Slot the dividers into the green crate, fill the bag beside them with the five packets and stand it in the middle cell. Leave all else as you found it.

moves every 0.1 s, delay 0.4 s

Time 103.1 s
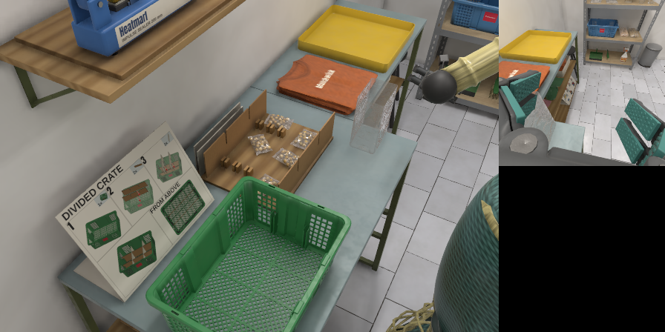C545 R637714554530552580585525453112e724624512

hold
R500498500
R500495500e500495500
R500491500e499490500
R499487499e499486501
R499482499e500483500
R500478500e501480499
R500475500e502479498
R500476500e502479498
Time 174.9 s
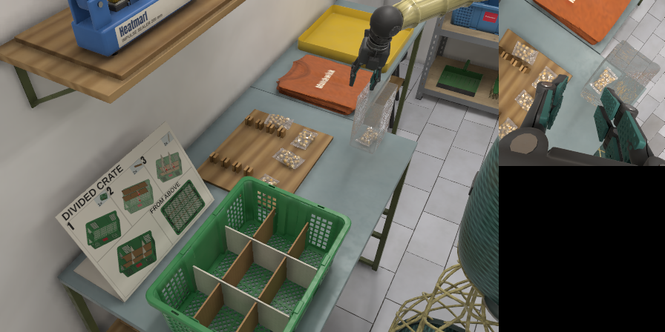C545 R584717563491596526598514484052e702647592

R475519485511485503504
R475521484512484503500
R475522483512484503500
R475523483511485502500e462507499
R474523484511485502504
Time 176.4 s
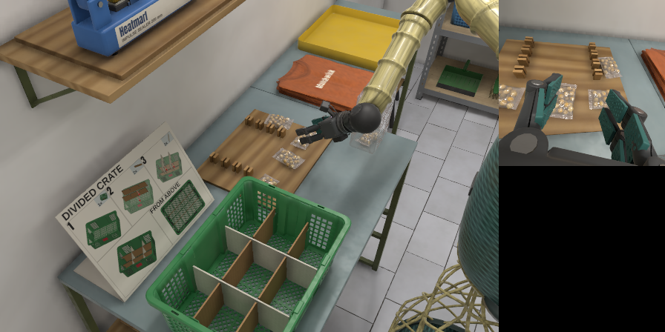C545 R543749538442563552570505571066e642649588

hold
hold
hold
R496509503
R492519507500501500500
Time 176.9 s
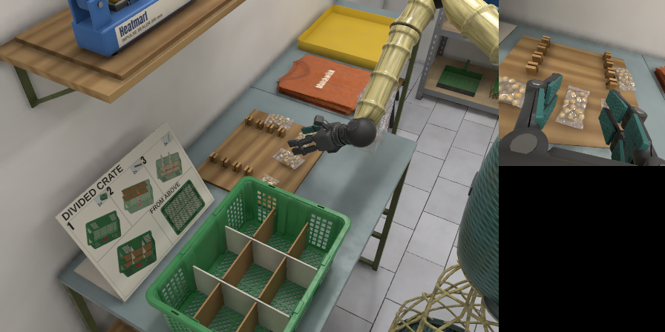C545 R537754535435557550561500579066e633652586

R489529510
R487533511500501500500
R490529509
R493522505
R496519503
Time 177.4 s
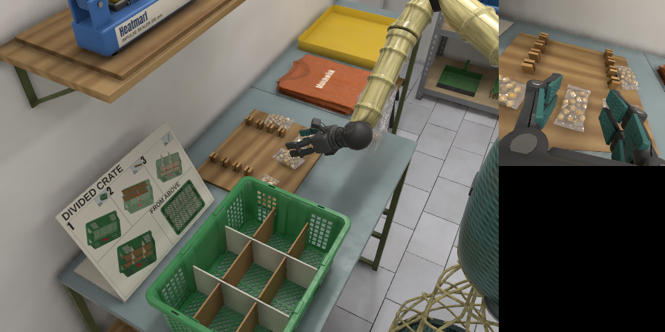C545 R534761537436558551562500579066e630657585

R496517503
R498511502
hold
hold
R500499499500500500465
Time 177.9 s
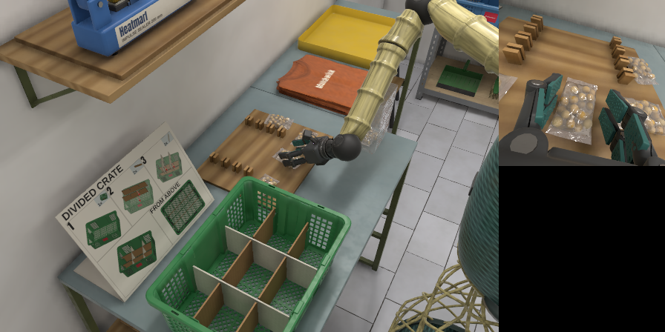C545 R531773541436558551562500578066e627664584

hold
hold
hold
hold
hold
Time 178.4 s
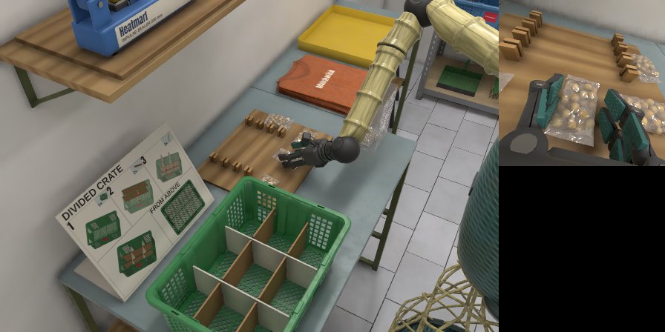C545 R530775541436558551562500578041e626666584

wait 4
R500499500
R500491500
R501481500
R504470501499501500500
R509464503497503500500
R514465507494508499500
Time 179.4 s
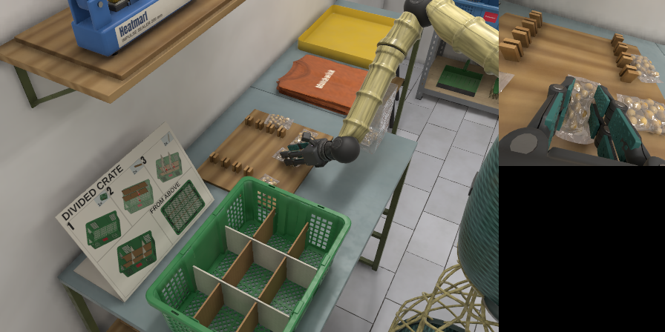C545 R530774541436558551562500578032e626665584

R518469509491513498500
R521469510489515498500
R524467512488515498500
R528466513488515498500
R531466514489515497500
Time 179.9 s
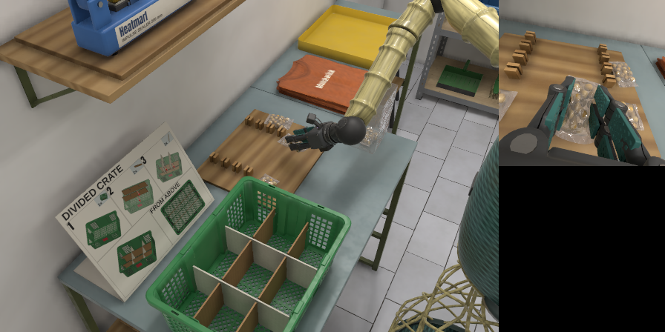C545 R536756544443563553571506570032e637655588

R530468514489515497500
R528471513488515497500
R527474513488515497500
R526475513489515498500
R527476513489516498500
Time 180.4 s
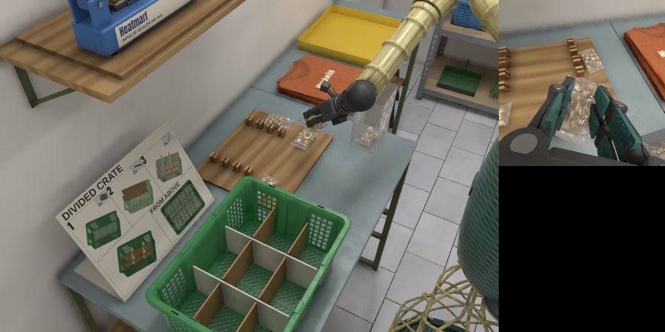C545 R550740550458575551586515549031e654647591

R528476513488516497500
R529475514488515497500
R530474515489515497500
R530475514489515497500
R529477513488515497500
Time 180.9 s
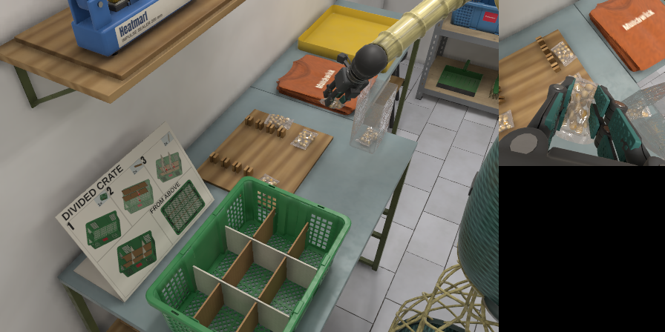C545 R565726557474587543596519519031e676643593

R527480512488516497500
R525482512489516497500
R525485512489515497500
R527488513488515497500
R533496516488515497500
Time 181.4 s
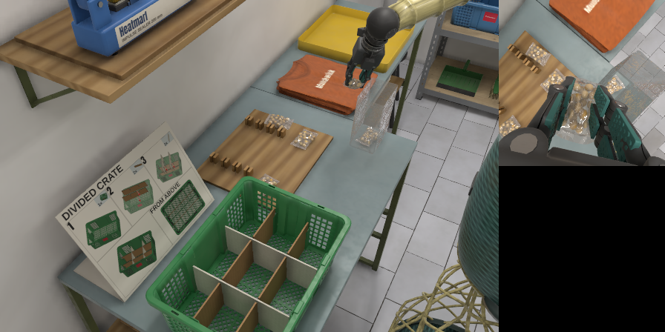C545 R582712565489596526598515485031e700645591

R537505518489515497500
R531512515491513498500
R520514509493509498500
R509509503496505499500
R502503500499502499500
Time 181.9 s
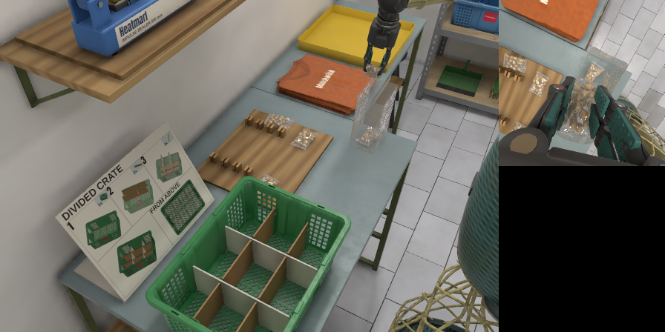C545 R599708573498600506590505456031e718653589

hold
hold
hold
R500511500
R500524500
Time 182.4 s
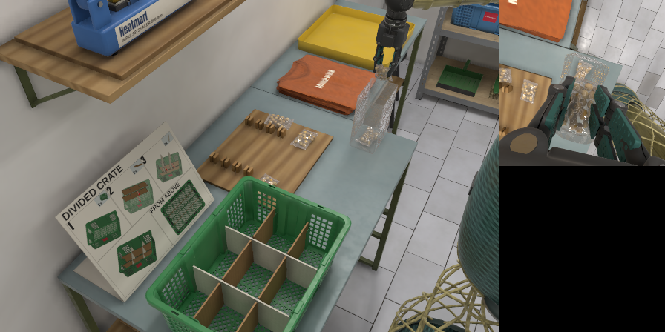C545 R604712575500600500586500448031e724657587

R499537500
R499544500
R501546500
R502544501
R502542502
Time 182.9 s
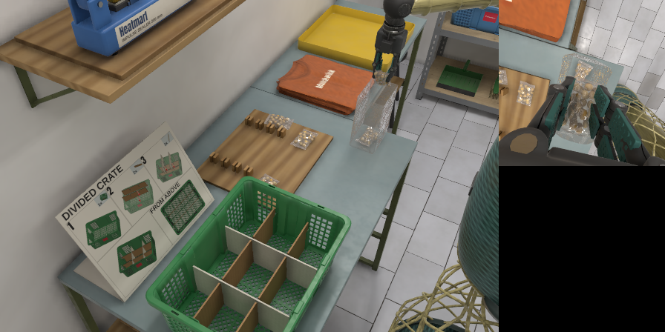C545 R604722576500600500586500448031e723659588

R502539503
R502532504
R502523503
R501511500
R500503499500500501517
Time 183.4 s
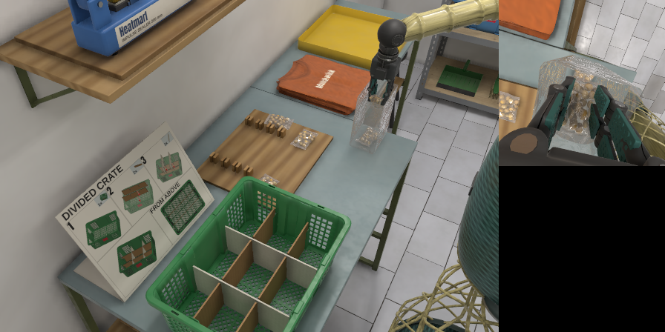C545 R605746577501600500586499448031e721662589

hold
hold
hold
hold
hold
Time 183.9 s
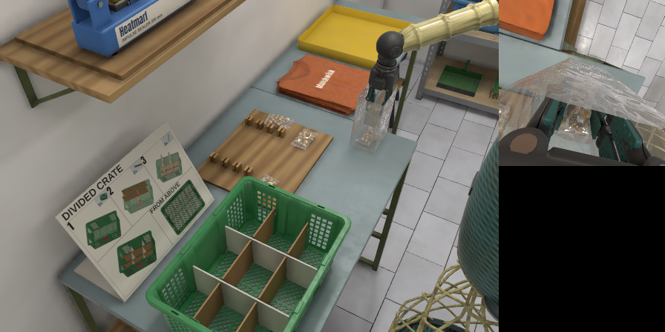C545 R605752578500600500586500448049e721663589

hold
hold
R499487498
R499472497
R498458496
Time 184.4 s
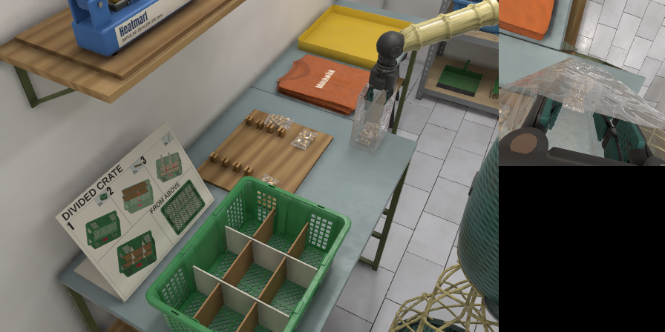C545 R605752578500600500586500448049e721663589

R497451496
R495448496501499499500e499493500
R491450497
R477458500503499497500
R464468503506499496500
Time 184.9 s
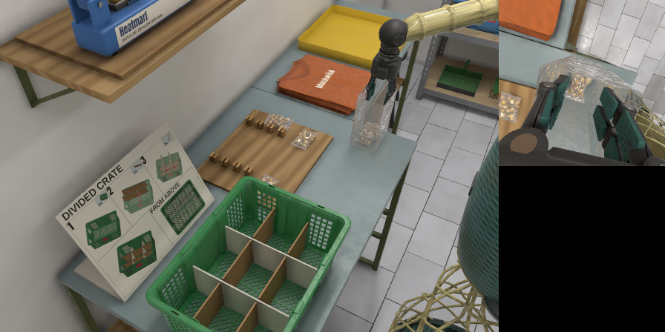C545 R605736576499600500586501448049e723661588

R461481503507498496500
R466492503506499497500
R471497503505499498500
R471499503504499498510
R467505504506498497500
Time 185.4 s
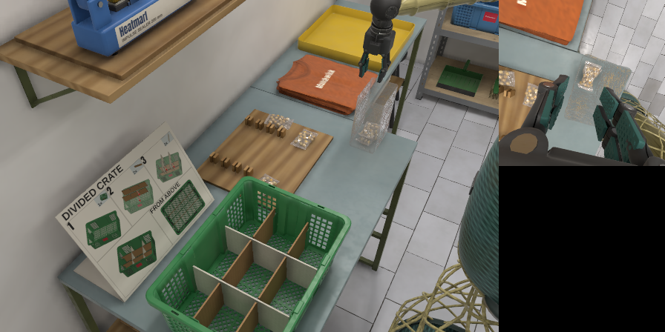C545 R591716577504600507587500451049e708650591

R464511504508498497516e453489501
R462517504509498496500e449492500
R462521504509498496510e446494498
R459525505509498497500
R457529505509498497510
